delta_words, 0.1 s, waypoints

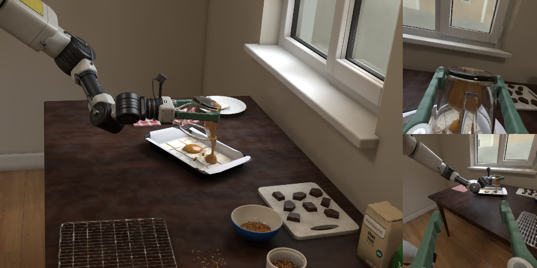R -557 502 1168, 56 17 81, 83 -11 -55, 124. L 67 608 1581, 98 3 20, 20 0 -98, 105. Camera 794, 3 40 92, 100 -6 0

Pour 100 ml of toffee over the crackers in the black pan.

R left 1 L left 1 up 1 tipaway 0 close 9
